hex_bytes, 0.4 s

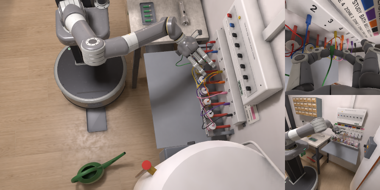R 400 1308 620, 73 54 -42, 7 -67 -74, 8, tips 0 -19 157, 30 95 176, 0 13 160, -30 95 176. Base. Camera 1597, 6 95 31, 100 -6 0

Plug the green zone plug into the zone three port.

9787909A67F1884757FFF800800800800800800800800800800800800800800800
